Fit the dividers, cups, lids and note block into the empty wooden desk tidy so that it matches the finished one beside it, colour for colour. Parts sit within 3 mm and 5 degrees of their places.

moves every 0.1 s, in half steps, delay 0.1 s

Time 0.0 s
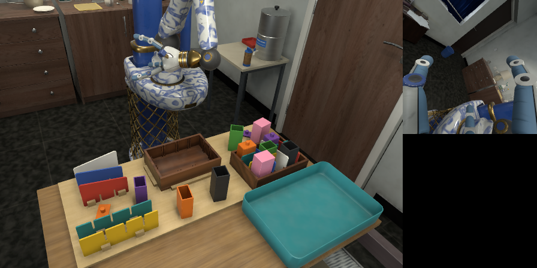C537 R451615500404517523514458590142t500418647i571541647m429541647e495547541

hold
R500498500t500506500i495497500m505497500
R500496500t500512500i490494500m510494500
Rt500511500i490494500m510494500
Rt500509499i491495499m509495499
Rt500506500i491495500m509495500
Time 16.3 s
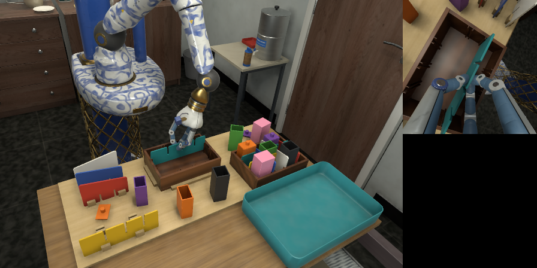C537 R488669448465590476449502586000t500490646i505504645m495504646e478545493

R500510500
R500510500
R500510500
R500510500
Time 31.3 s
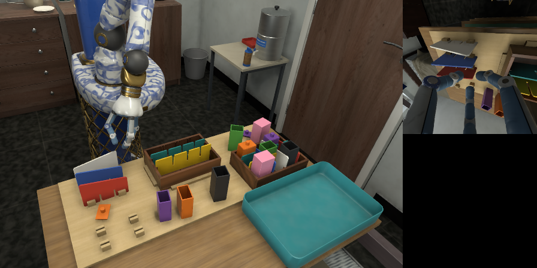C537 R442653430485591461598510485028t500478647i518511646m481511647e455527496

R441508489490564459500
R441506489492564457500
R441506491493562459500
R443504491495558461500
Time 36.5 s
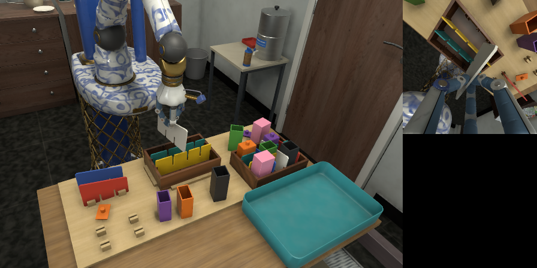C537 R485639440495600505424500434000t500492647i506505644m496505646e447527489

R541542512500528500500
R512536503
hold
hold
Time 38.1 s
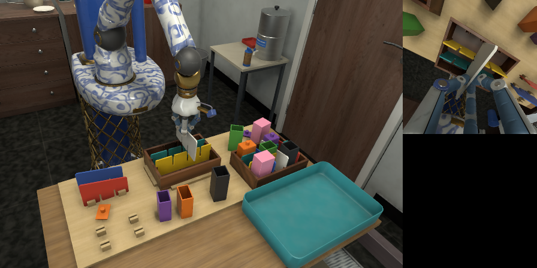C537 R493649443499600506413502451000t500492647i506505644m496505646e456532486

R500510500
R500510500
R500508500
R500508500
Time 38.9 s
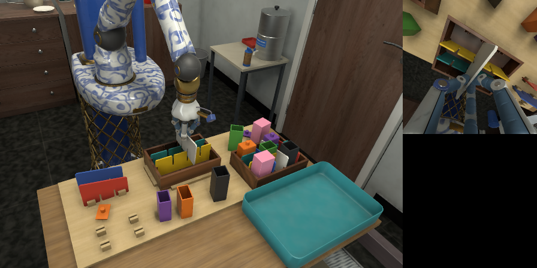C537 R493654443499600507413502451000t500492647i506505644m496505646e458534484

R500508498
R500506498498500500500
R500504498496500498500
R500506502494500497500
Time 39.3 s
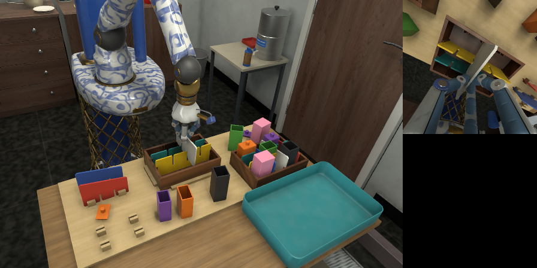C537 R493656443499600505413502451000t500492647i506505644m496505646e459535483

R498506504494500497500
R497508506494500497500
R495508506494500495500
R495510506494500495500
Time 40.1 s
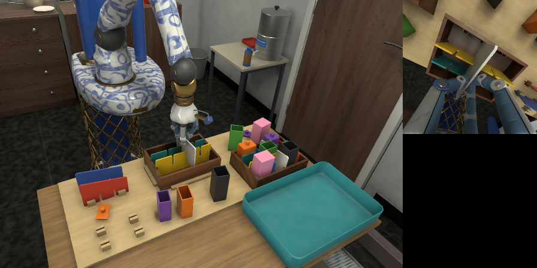C537 R493660444503600500413502451000t500492647i506505644m496505646e459534484

R500510500
R500510500
R500508500
R500508500
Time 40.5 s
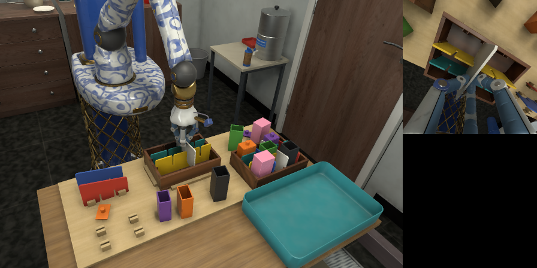C537 R493661444503600500413502451000t500492647i506505644m496505646e460535483

R500510500
R500510500
R500510500
R500510500
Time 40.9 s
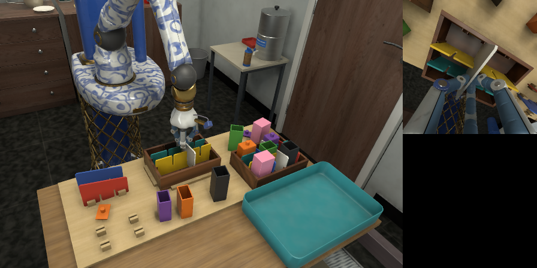C537 R493664444503600500413502451000t500492647i506505644m496505646e461536482

R500508500
R500508500
R500510500
R500510500
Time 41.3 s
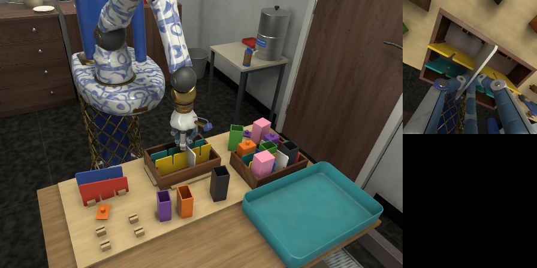C537 R493666444503600500413502451000t500492647i506505644m496505646e462538481

R500510500
R498508500
R500506500
hold
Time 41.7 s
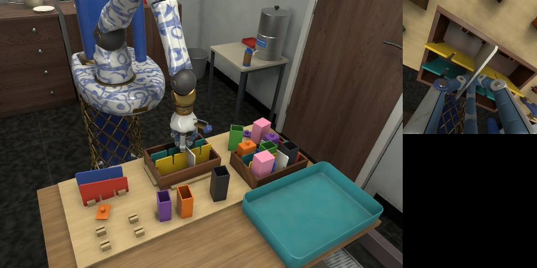C537 R493667444503600500413502451000t500492647i506505644m496505646e462538481

hold
R500500500
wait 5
Rt500516491i484489488m517488487
R500498500t500503498i497498498m503498498
Rt500499500i501500500m499500500
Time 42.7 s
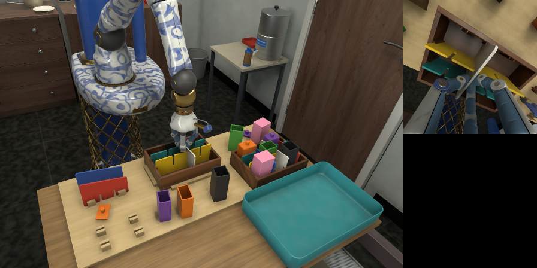C537 R493667444503600500413502451000t500491647i506506645m495506646e462538481

Rt500499500i501501500m499500500
Rt500499500i501501500m499500500
R500496498t500498499i502501499m498501499
R500474498t500497499i502501500m497501499
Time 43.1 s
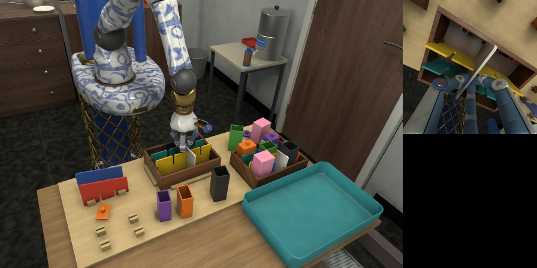C537 R493667444503600500413502451005t500489647i507507645m493507647e462538481

R496450498498498500500t500497499i501500500
R479428488490484497500m497501500
R458420474480468494500t500499500i502500501m497500501
R435448458468452493500i503500501
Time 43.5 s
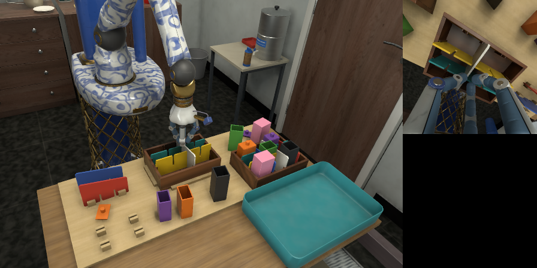C537 R491658443504600497415501447010t500485646i509507645m491508645e457533485

R420486449460442495500m498500501
R414506444456436498500i502500501
R414510444453436504500m499500500
R413510442455436512500i501500501
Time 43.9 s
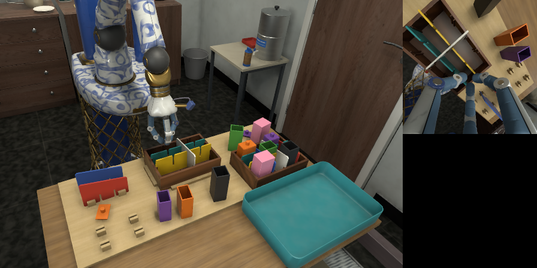C537 R474652431514595471447482417013t500485646i512507646m488508646e441525488

R411510440458436520500
R407510436465436531500
R405510436470438542500
R405510434476440548500
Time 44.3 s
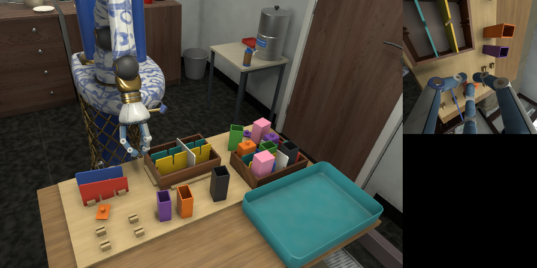C537 R457654420517587454488456411014t500485646i513508647m488508646e439526484

R409510436480442548500
R424508447484454541500
R447504463487468531500e526520480
R474500480492484517500e523512490
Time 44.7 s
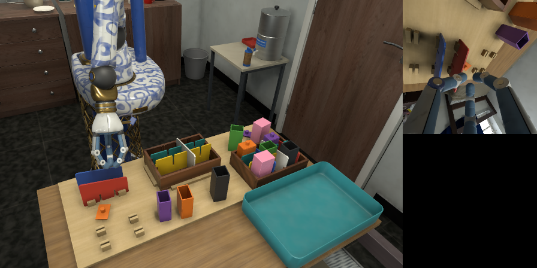C537 R437656406509584447542448425014t500485646i513508647m488508646e442531476

R491500491e514506497
hold
hold
R506504501516500501500t500497500i503501500m497501500
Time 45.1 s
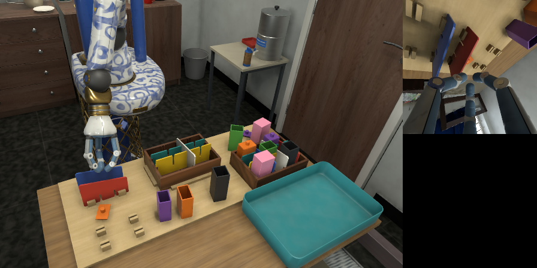C537 R435656405507584445548449428014t500485646i513508647m488508646e443532475

R506506501528500502500t500493500i506503500m493503500
R499504494528500504500
R499498490522500504500i504503500
R501494488518500502500
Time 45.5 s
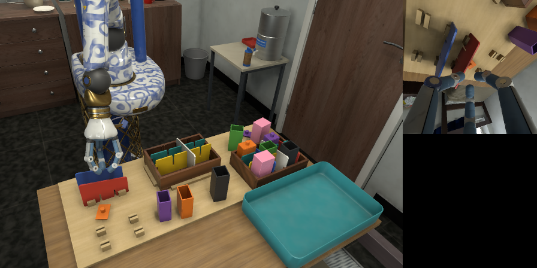C537 R435658405505591458549461422024t500480646i517509647m483510646e428531472

R501496492518500502500
R502502496520500502500
R504504496520500502500
R503516492526500502500
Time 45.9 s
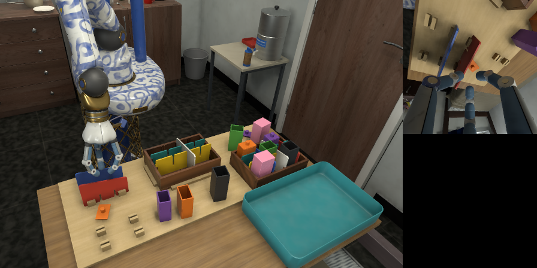C537 R435657403502596471549473417028t500478646i519511647m481511646e410534468

R503538490540500503500
R503554490542500504500
R503556494526500502500
R502540500
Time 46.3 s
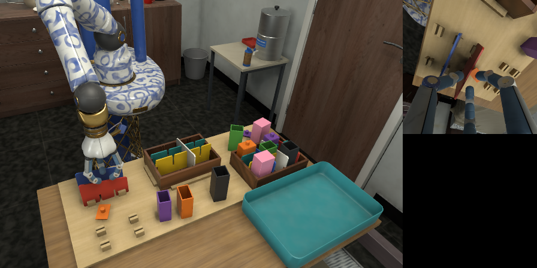C537 R435666402500600497549498413028t500478646i519511647m481511646e404549454

R500518502502500502500
hold
hold
R500500500
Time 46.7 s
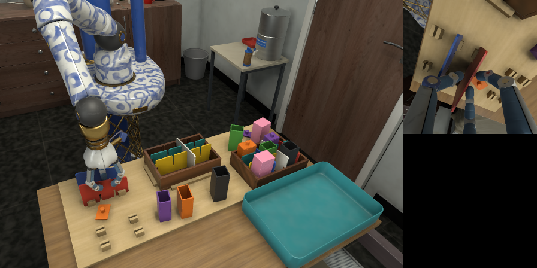C537 R435670402499600499549500413028t500478646i519511647m481511646e404551452

Rt500505500i496497500m504498500
hold
Rt500505500i496497500m504498500
Rt500505500i495497500m504498500
Rt500505500i495497500m504498500
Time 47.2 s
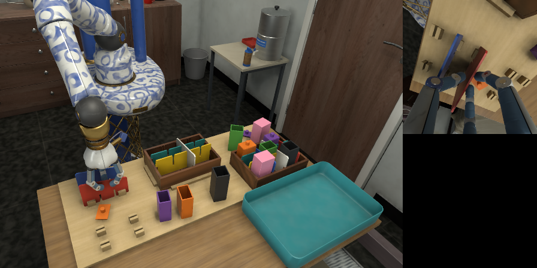C537 R435670402499600499549500413019t500483646i515509647m484509646e405551452

Rt500505500i495497500m504498500
Rt500505500i495497500m504498500
Rt500505500i495497500m504498500
Rt500499500i499500499m504497500
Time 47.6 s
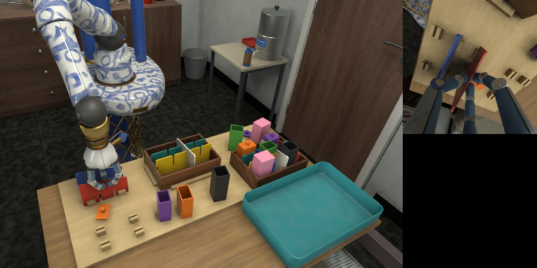C537 R435670402499600499549500413008t500489647i510506647m489507647e405551452

Rm505497500
Rt500499499m505496499
Rm505496499
Rt500510495i490493494m510493493
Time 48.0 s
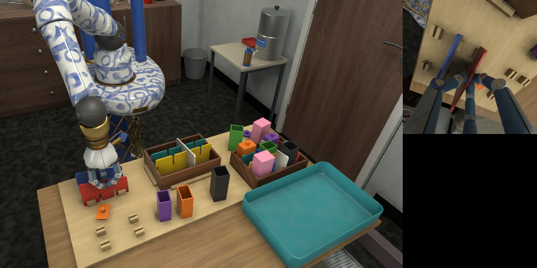C537 R435670402499600499549500413006t500487647i509506646m493505647e405551452

Rt500519490i479487486m521487484
Rt500526484i471483476m528483473
Ri473484477m527483474
R500488500
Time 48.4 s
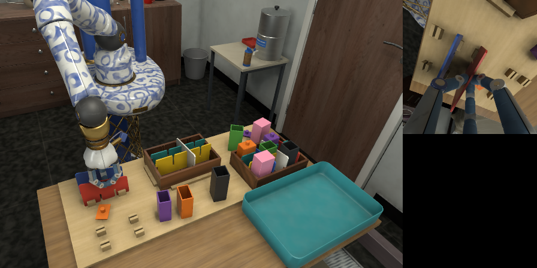C537 R435670402499600499549500413000t500490646i506504645m495504646e405551452

R500464500m527483475
R504434502498496500500e489466529
R513406509498490498500
R536404527500476498500
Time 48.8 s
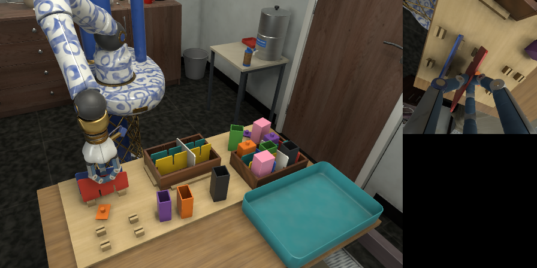C537 R436663402499600499550499413000t500490646i505504644m495504646e404547456

R570434552500454500500
R596464571498436500500
R604476577496430500500
R604476579496430500500e529484517
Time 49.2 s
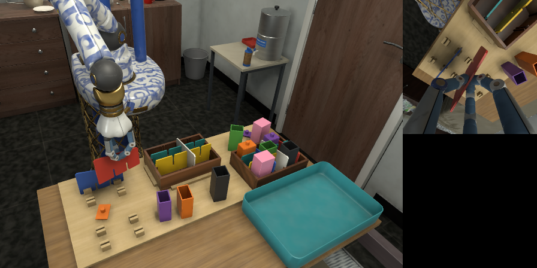C537 R452648414500600497577498437000t500490646i505504644m495504646e409536465

R604476579498430500500
R604478577498430500500
R604478577498430500500
R604476579496430500500
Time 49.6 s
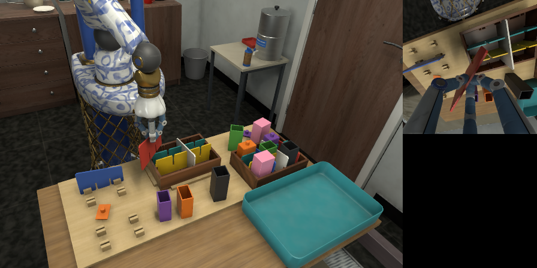C537 R471644428501600495597498476000t500490646i505504644m495504646e414534467

R604476577496430500500e543504494
R602482575496430502500e548512484
R598494573496434502500e556520481
R579514559498448500500
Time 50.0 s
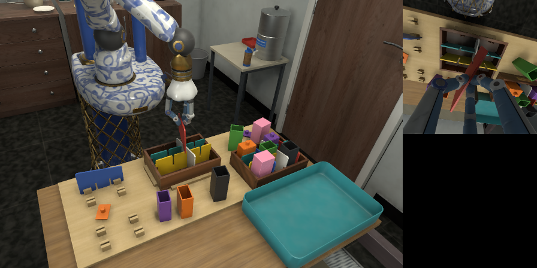C537 R493639444503600493596499527000t500490646i505504644m495504646e424535466

R541538532498472500500
R511544509
R500526502
R498506500
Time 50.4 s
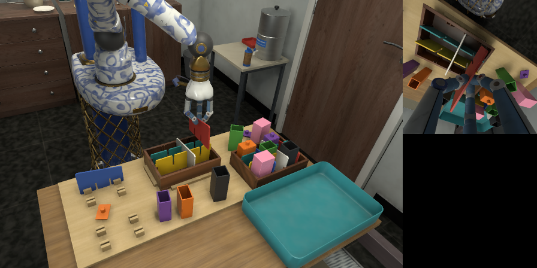C537 R504646451503600492587501550000t500490646i505504644m495504646e433540462

hold
hold
hold
hold
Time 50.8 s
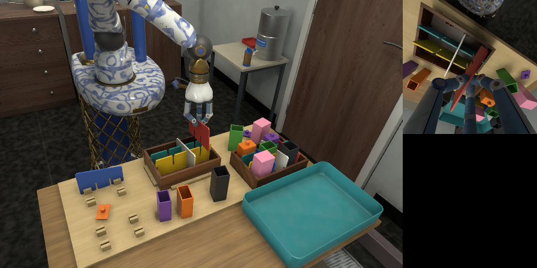C537 R504646451504600492587501549000t500490646i505504644m495504646e433540462

R500502502498500500500
R500506502496500502500
R500508502496500502500
R500510500
R500510500
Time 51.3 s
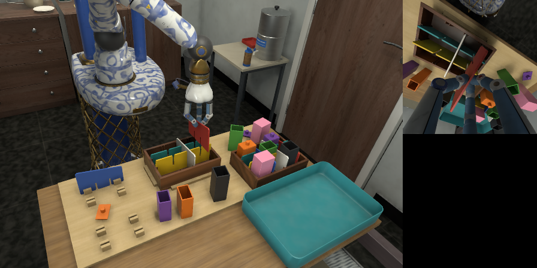C537 R504647452503599490587502549000t500490646i505504644m495504646e435540463

R500510500
R500510500
R500510500
R500508500
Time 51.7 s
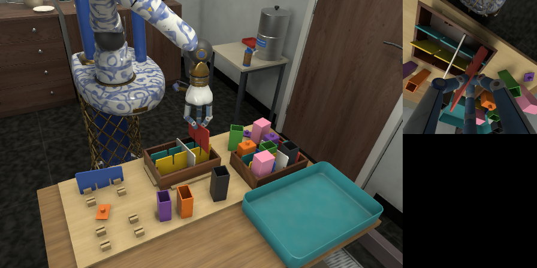C537 R504650451503599489587502549000t500490646i505504644m495504646e436541462

R500508500
R500510500
R500510500
R500510500
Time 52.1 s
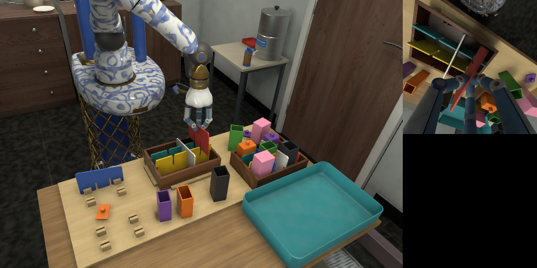C537 R504652451503599490587502549000t500490646i505504644m495504646e437542461

R500508500
R500508500
R500510500
R500510502
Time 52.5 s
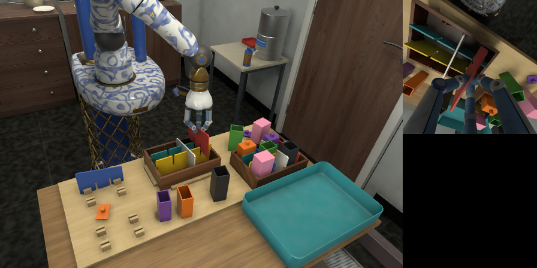C537 R504654451503599489587502549000t500490646i505504644m495504646e438542460

R500510502
R498508502
R498506502
R498504500502500502500
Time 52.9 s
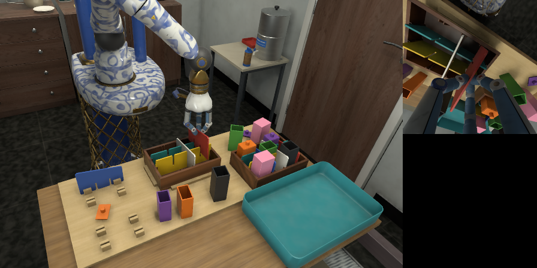C537 R504656452503599489587502549000t500490646i505504644m495504646e438543460

R500506498506500503500
R502506496508500505500
R502506496508500505500
R504508496506500503500
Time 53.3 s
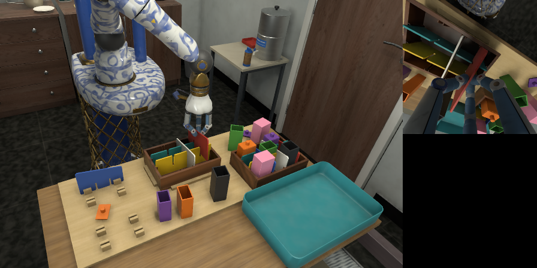C537 R504657451501600493587503549000t500490646i505504644m495504646e439546457

R503510494504500502500
R502510496
R502508498
R500508500
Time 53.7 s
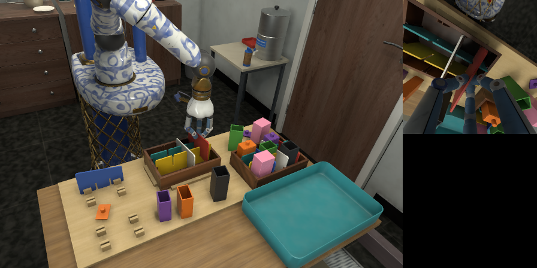C537 R505659451499600496587503549000t500490646i505504644m495504646e440548456

R498510500e499510492
R500510500
R500510500
R500508500
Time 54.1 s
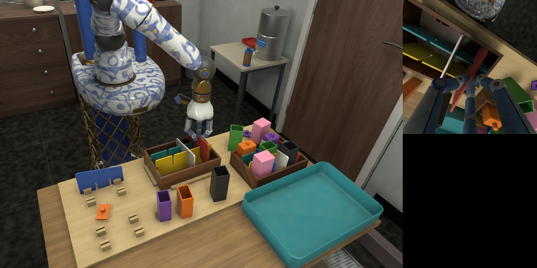C537 R505662450499600496587503549000t500490646i505504644m495504646e440550454

R500508500
R500510500
R500510500
R500510500
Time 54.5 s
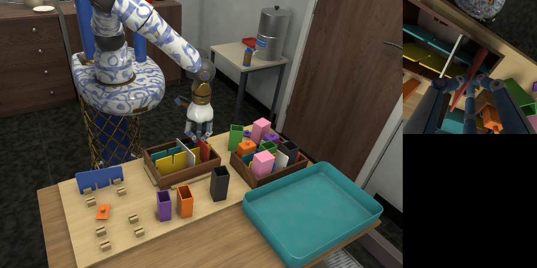C537 R505663450499600496587503549000t500490646i505504644m495504646e441551454

R500508500
R500508500
R498510500
R498510500
